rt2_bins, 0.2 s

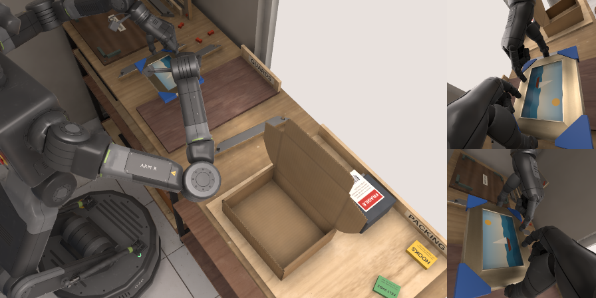R 465 -175 160, 12 10 -99, 72 68 16, 52, tips 15 1 124, 15 92 125, 6 44 74, -10 40 66, -21 39 59. L 499 -58 161, 6 -15 -99, -29 94 -16, 53, tips 14 0 124, 15 -92 125, 6 -43 75, -10 -40 66, -22 -39 59. Base. Camera -170 -875 1158, 42 36 -83, 65 -76 0

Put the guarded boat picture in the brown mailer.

0 128 128 129 128 129 128 157 128 129 128 128 128 128 128 128 128 128 128 128 128 128 128 128 128 129 129 129 127 155 129 127 128 128 128 128 128 128 128 128 128 128 128 128 128 128 128 128
